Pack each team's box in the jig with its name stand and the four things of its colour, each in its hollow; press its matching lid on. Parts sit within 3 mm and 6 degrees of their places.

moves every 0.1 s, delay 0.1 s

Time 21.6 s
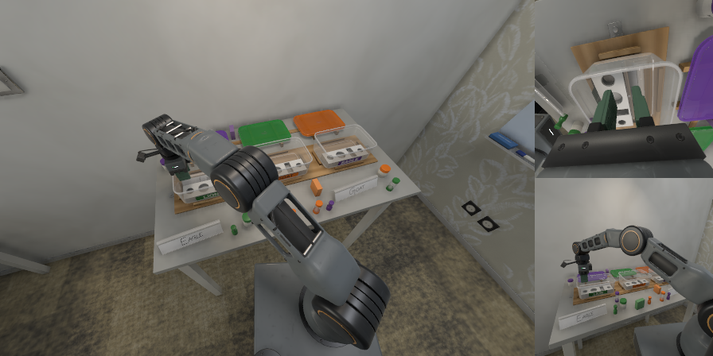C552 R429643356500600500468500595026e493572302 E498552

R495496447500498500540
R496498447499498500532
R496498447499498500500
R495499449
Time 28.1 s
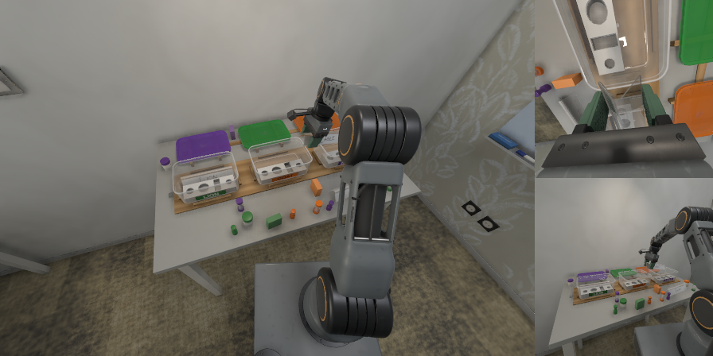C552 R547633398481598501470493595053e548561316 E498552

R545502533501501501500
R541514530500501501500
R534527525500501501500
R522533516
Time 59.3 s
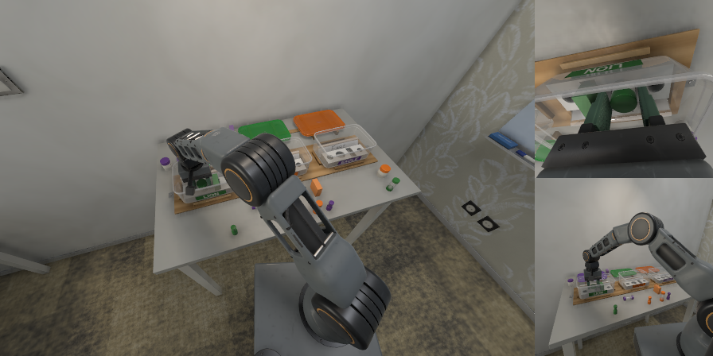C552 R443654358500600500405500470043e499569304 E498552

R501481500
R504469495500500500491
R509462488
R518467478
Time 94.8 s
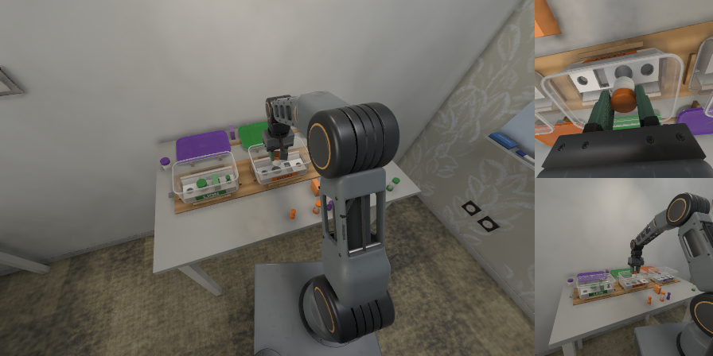C552 R512642379500600500405500470034e532554306 E498552

hold
hold
hold
hold
R500507500
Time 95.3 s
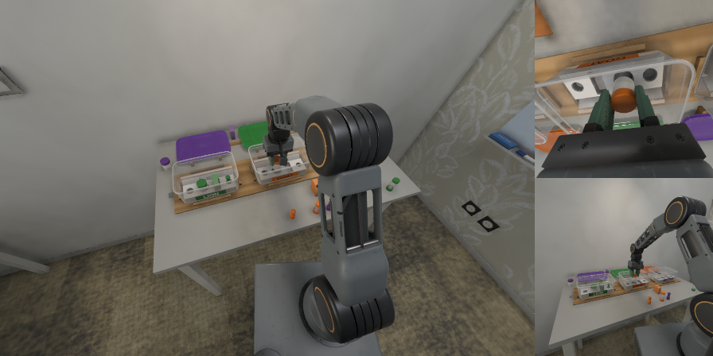C552 R512645379500600500405500470034e531554307 E498552

R500514500
R500516500
R500513500
R500511499
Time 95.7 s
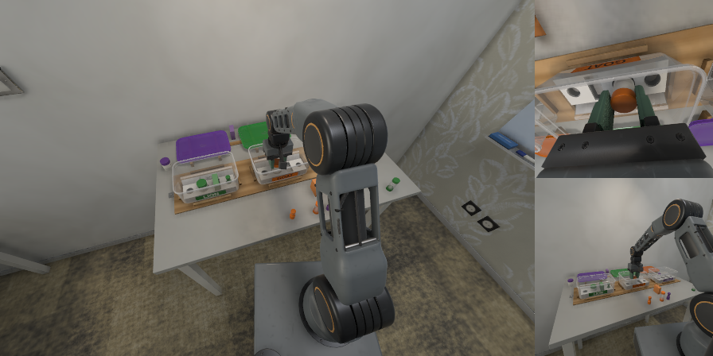C552 R512651379500600500405500470034e531556309 E498552

R500510500
R500507500
hold
hold
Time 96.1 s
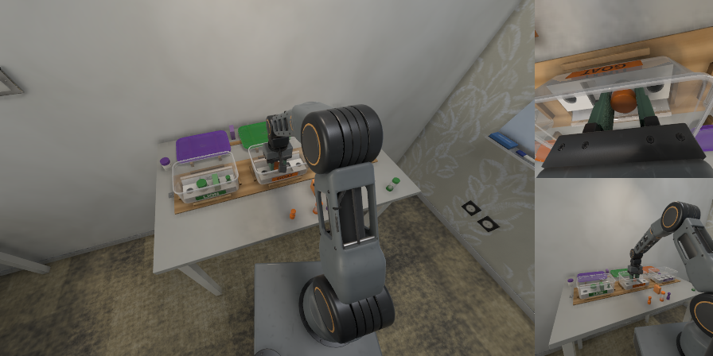C552 R512653379500600500405500470034e530557310 E498552

R500500500500500500510
R500500500500500500508
hold
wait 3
R500497500
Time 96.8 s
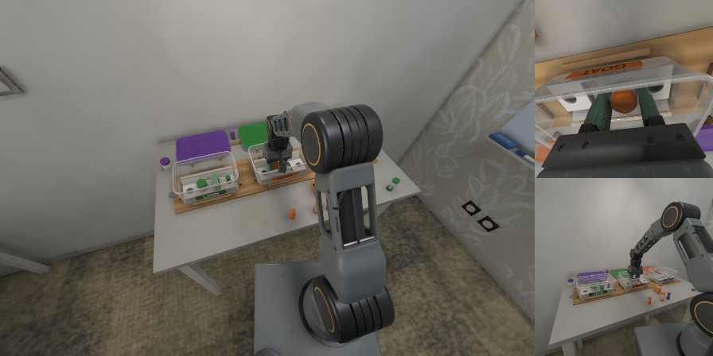C552 R512653379500600500405500470042e530557310 E498552

R500487500
R502475498
R508464491500500500497
R515461483
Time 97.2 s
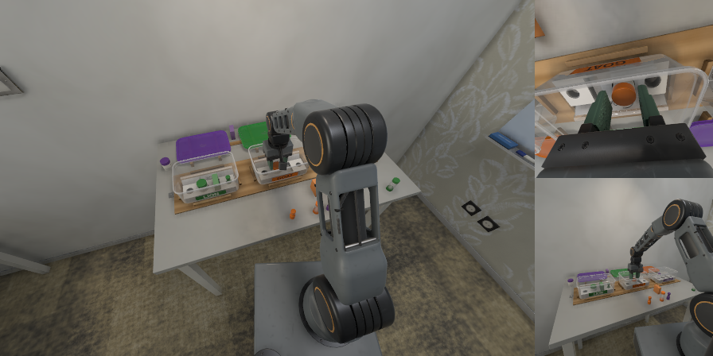C552 R513647378500600500405500470042e532553305 E498552

R523473472
R530489464
R534502461
R534508460
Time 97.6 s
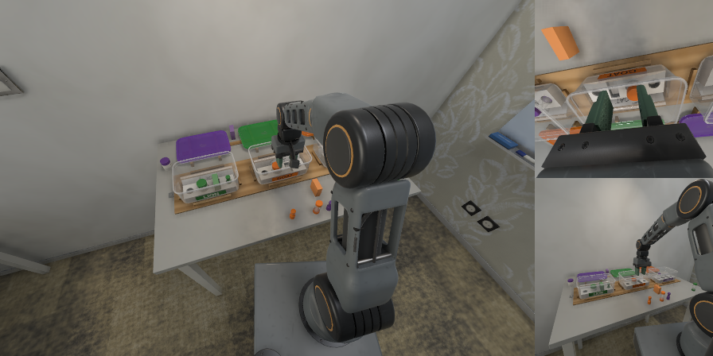C552 R523637366500600501405500470039e538545291 E498552

R533511460
R533512460
R534512460
R532511462
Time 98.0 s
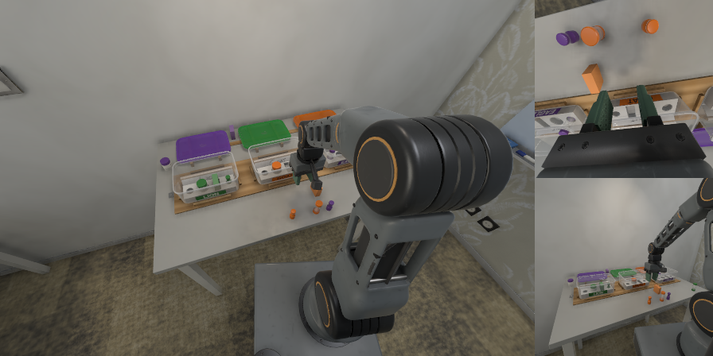C552 R537642350500600500405500470039e542542279 E498552

R526509468
R519506477
R511503488
R504501496
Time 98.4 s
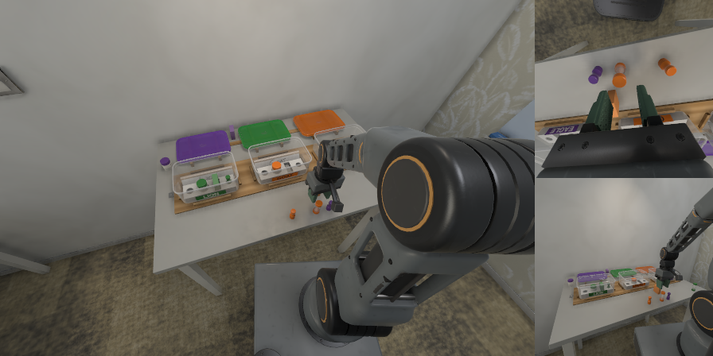C552 R547645338500600500405500470039e544540272 E498552

hold
hold
R500511500
R500521500
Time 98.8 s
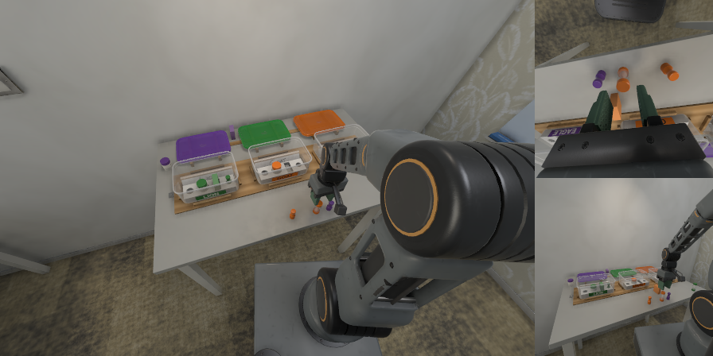C552 R547645337500600500405500470039e544540273 E498552

R500523500
R500518500500500500487
R500512500
R500507500
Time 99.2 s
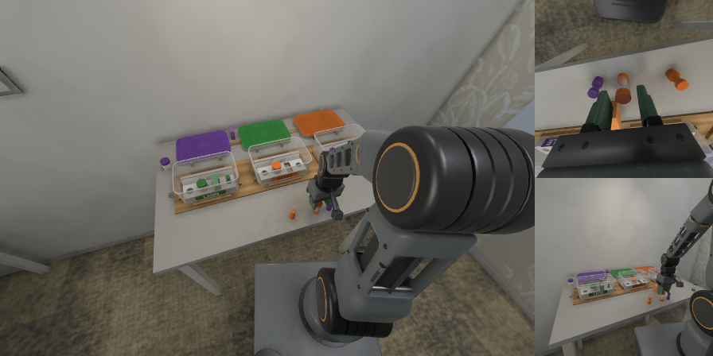C552 R547654337500600500405500470039e544542280 E498552

hold
hold
R500500500500500500494
hold
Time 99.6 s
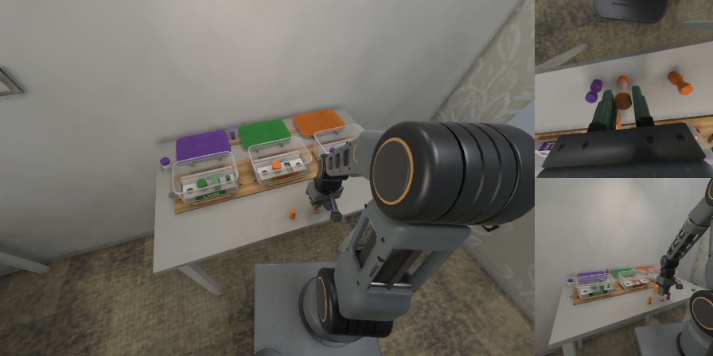C552 R547655337500600500405500470023e544542280 E498552

hold
hold
R496488504500500500497
R491476508500500500497
R481470515500500500497
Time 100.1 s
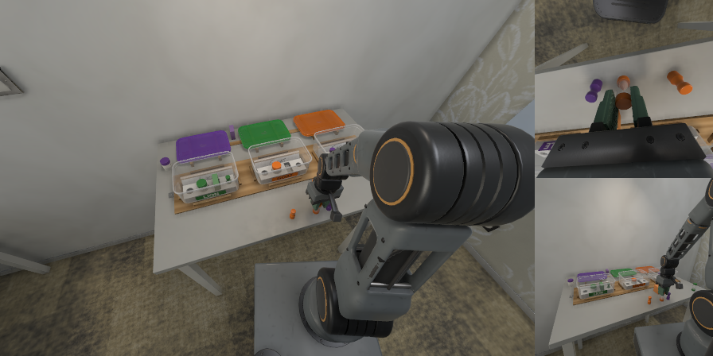C552 R546652338500600500405500470023e544541278 E498552

R473471522
R467474528
R464477529
R462479530
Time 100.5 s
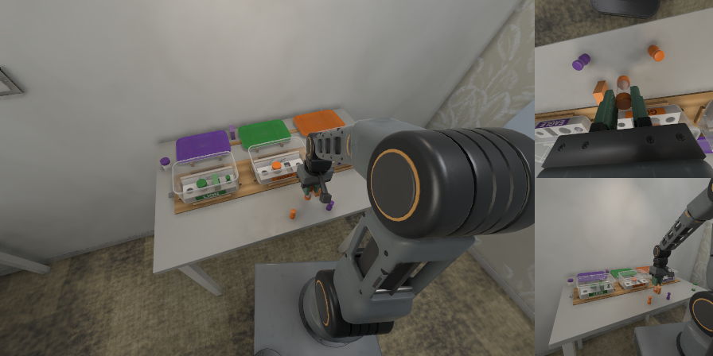C552 R535640348500600500405500470023e541542279 E498552

R461478532
R460477533
R459478533
R459482533
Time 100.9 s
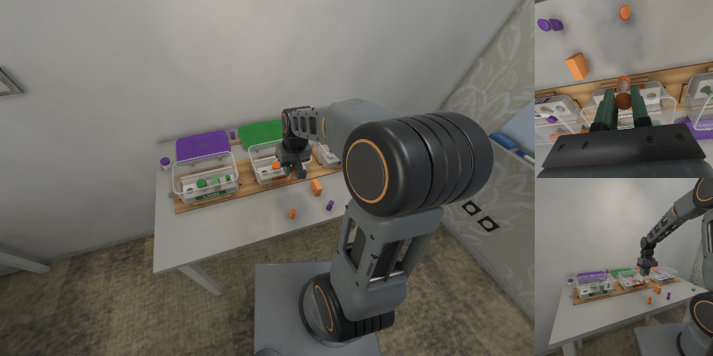C552 R518631361500600500405500470023e536544288 E498552

R460489533
R465509528
R473529522
R485536512
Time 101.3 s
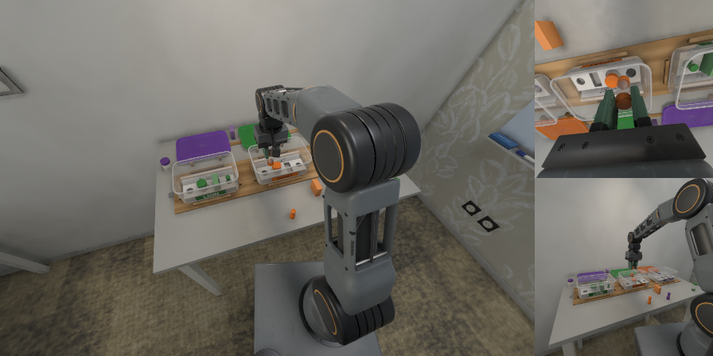C552 R503631373500600499405500470023e529551300 E498552

R495531505
R500519500
hold
hold
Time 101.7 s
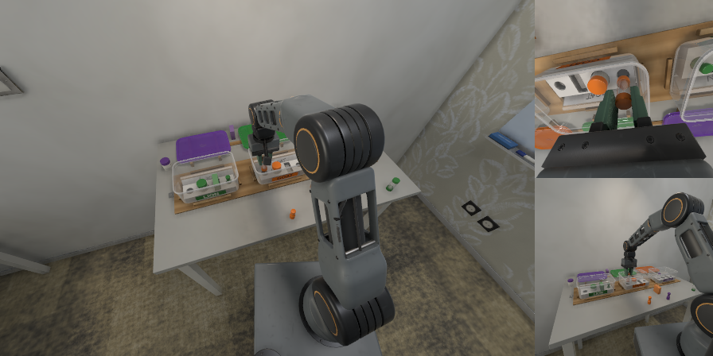C552 R500641375500600500405500470023e527554304 E498552

hold
R501507500
R501514500
R500516500
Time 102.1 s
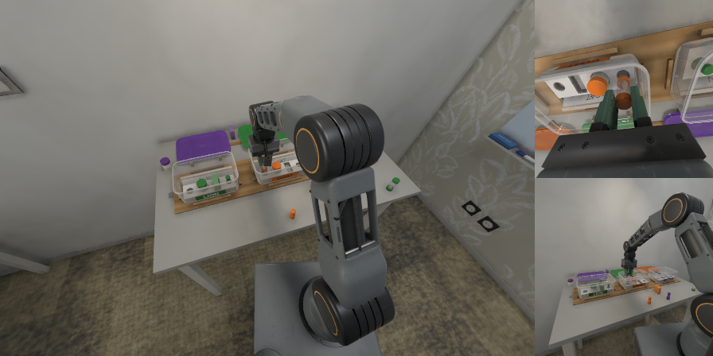C552 R500643375500600500405500470023e527554305 E498552

R500513500
R500511500
R500510500
R500506500
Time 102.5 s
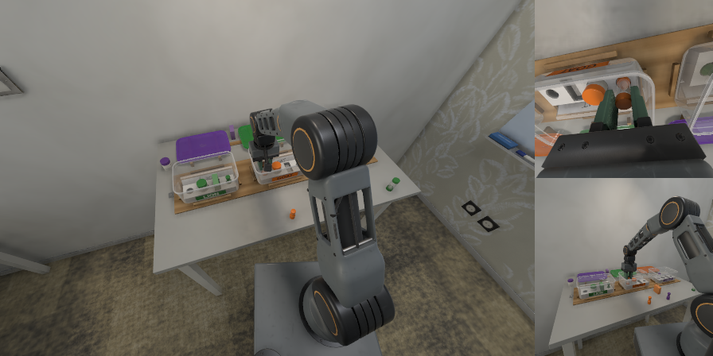C552 R500649375500600500405500470023e526556307 E498552

hold
hold
R500500500500500500508
hold
hold
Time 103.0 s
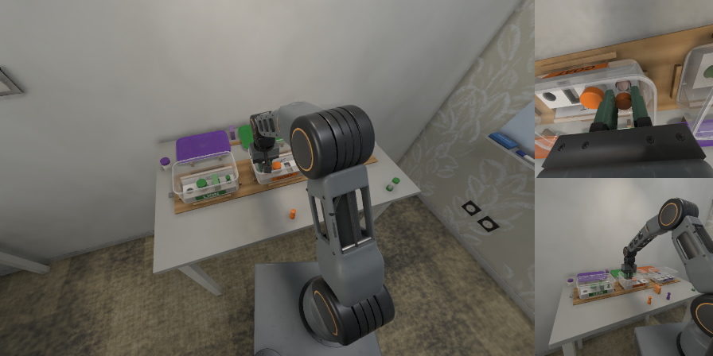C552 R500650375500600500405500470023e526556307 E498552

hold
R501498500
R502487498
R504475493500500500503
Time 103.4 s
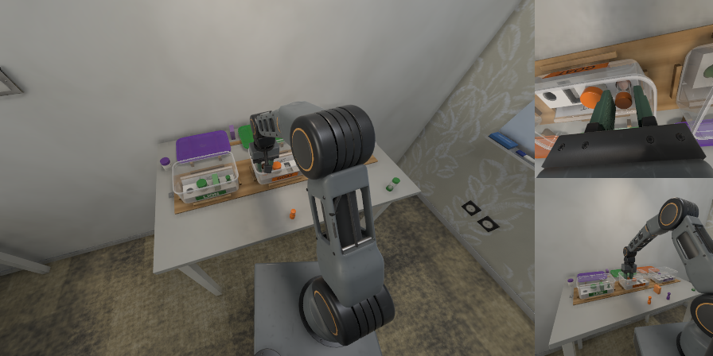C552 R501648375500600500405500470031e527555306 E498552

R511472480
R519477467
R525491458
R526504454
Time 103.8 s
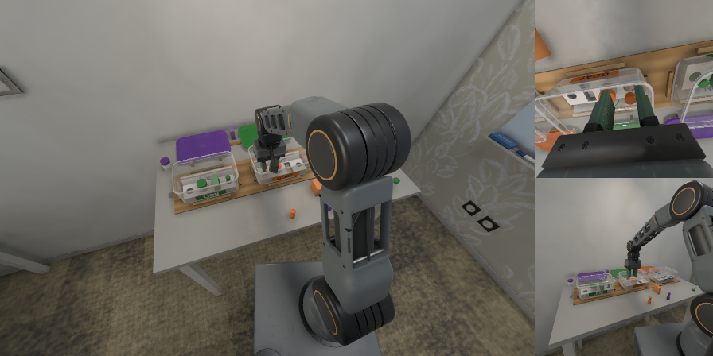C552 R507639363500600500405500470034e532547294 E498552

R526513453
R527514454
R527515454
R526514455
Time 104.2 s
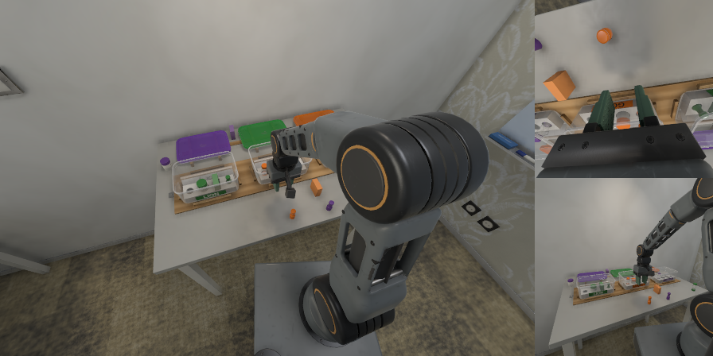C552 R518644344500600500405500470034e538542280 E498552

R521512462
R516508473
R508505486
hold
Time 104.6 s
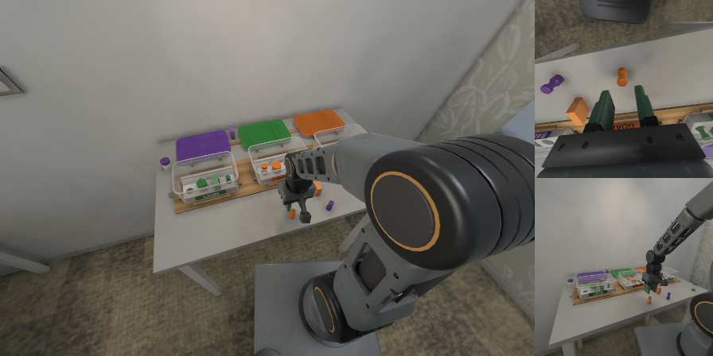C552 R525648332500600500405500470034e541540272 E498552

hold
hold
R501511500
R501521500
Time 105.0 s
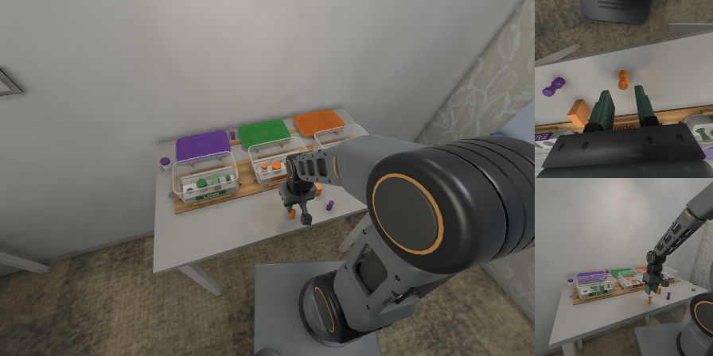C552 R525650332500600500405500470034e541540273 E498552

R500524500
R500519500500500500486
R500513500
R500507500
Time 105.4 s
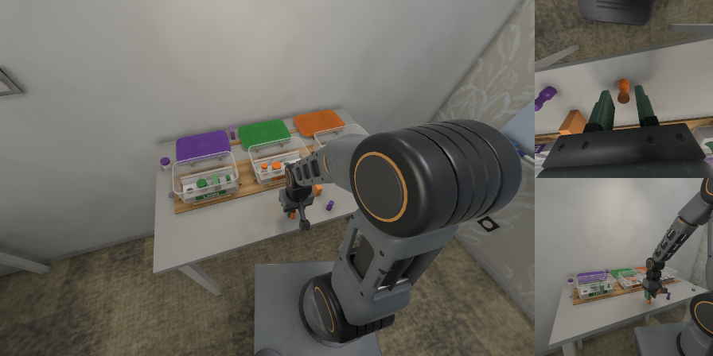C552 R525658332500600500405500470034e539542280 E498552

hold
R500500500
R500500500500500500494
hold
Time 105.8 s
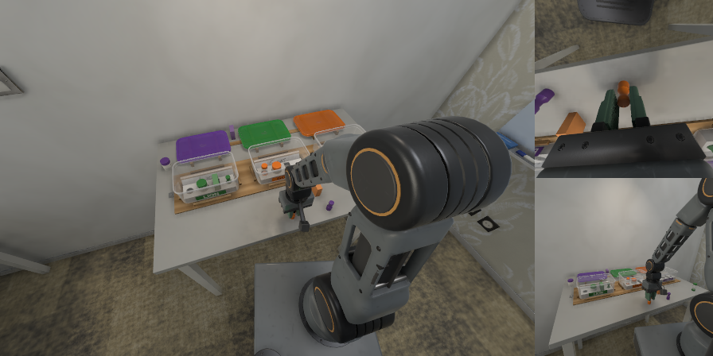C552 R525659332500600500405500470017e539542281 E498552

R500500500
hold
R500500500500500500496
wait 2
R501489505
R502477511
R504470522
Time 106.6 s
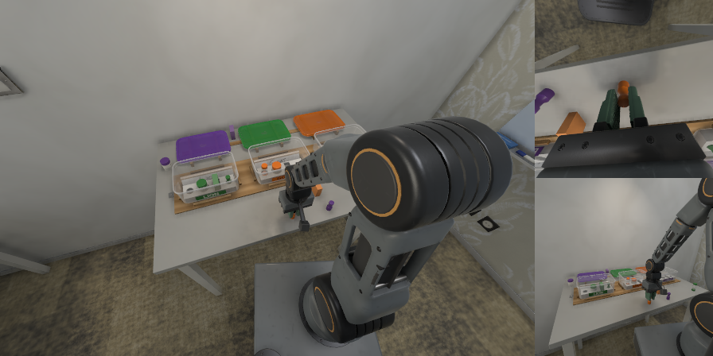C552 R526656333500600500405500470017e540541278 E498552

R506471531
R507474538
R508477541
R508478544
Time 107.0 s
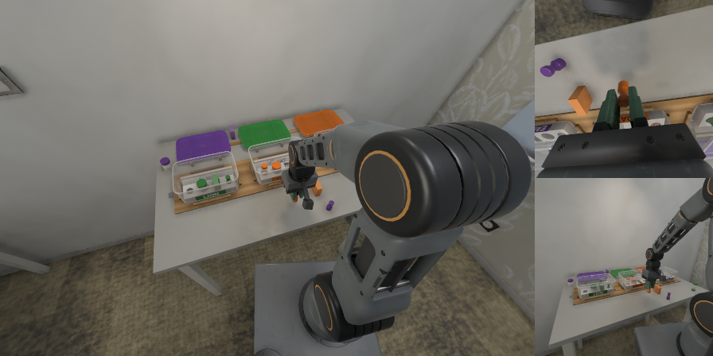C552 R528644346500600499405500470017e540542282 E498552

R508478547
R509477548
R509478548
R509482549
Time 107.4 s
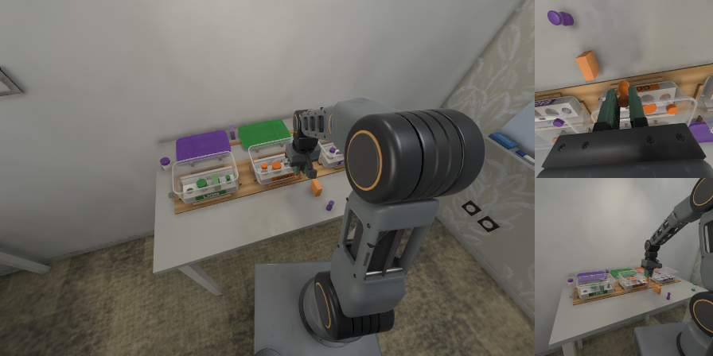C552 R532635366500600499405500470017e540546293 E498552

R509490548
R507511541
R505530530
R503535516
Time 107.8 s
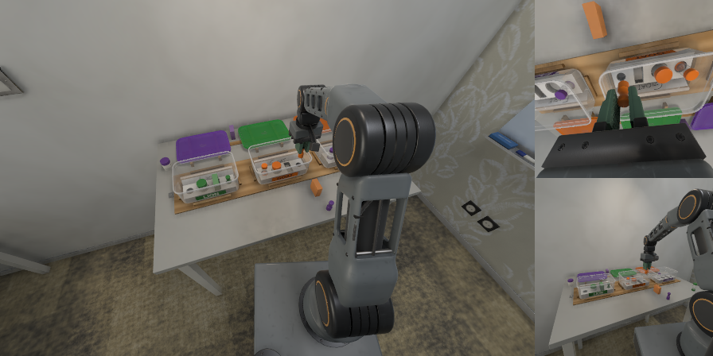C552 R535635384500600499405500470017e540554307 E498552

R501529505
R500517499
hold
hold
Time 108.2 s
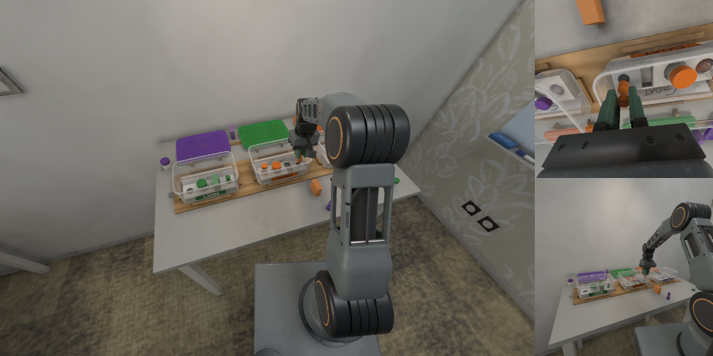C552 R535645386500600500405500470017e540556311 E498552

R500500500
R500501500
R500507500
R500514500
R499516500
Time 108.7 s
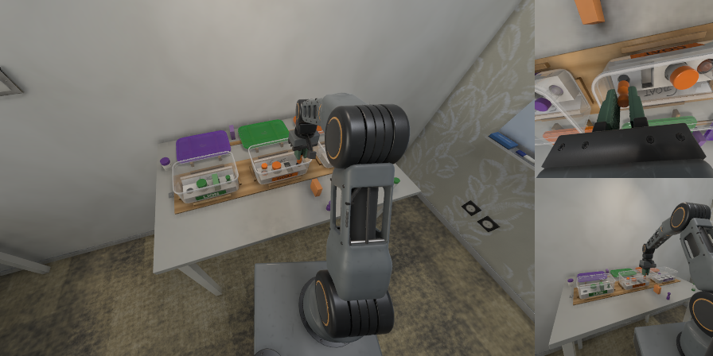C552 R535647386500600500405500470017e540557312 E498552

R499514500
R500511500
R501510500
R500506500
